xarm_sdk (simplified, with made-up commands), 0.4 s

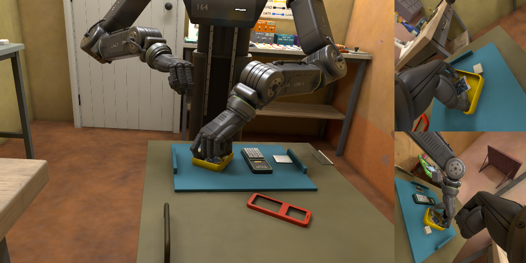R 473 -43 130, 40 31 -86, 51 70 49, 0, tips 18 37 68, 15 40 104, 5 37 63, -9 34 56, -19 33 50. L 530 28 13, 0 0 -100, -57 82 1, 21, tips 14 -16 91, 14 -63 92, 5 -36 61, -9 -35 52, -19 -33 48. Base. Camera 1145 59 331, -92 -10 -38, -13 99 6
right.set_servo_cartesian([473.0, -42.7, 130.1, 150.2, 6.9, 139.9])
right.set_gripper_position(0)
right.move_thumb(17.8, 37.3, 67.6)
right.move_index(14.6, 39.7, 104.1)
right.move_middle(5.3, 36.5, 62.8)
right.move_ring(-8.6, 34.1, 55.7)
right.move_little(-18.9, 32.6, 50.0)
left.set_servo_cartesian([530.0, 28.1, 12.9, 179.7, 0.0, -145.5])
left.set_gripper_position(224)
left.move_thumb(13.8, -15.9, 90.7)
left.move_index(13.8, -63.1, 91.7)
left.move_middle(5.4, -36.4, 61.0)
left.move_ring(-8.5, -34.6, 52.5)
left.move_little(-18.5, -33.1, 48.3)
base.move(0.0, 0.0, 0.0)

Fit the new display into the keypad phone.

right.move_thumb(18.3, 37.4, 67.7)
right.move_index(14.2, 39.7, 104.1)
right.move_middle(5.1, 36.1, 63.3)
right.move_ring(-8.6, 34.1, 55.6)
right.move_little(-18.9, 32.6, 49.9)
left.set_servo_cartesian([530.4, 30.2, 32.3, 179.9, 0.0, -145.2])
left.set_gripper_position(228)
left.move_thumb(13.7, -16.1, 90.8)
left.move_index(13.8, -63.2, 91.8)
left.move_middle(5.4, -36.4, 62.0)
left.move_ring(-8.5, -34.2, 54.0)
left.move_little(-17.8, -32.9, 49.3)
base.move(-0.1, 0.1, 0.0)
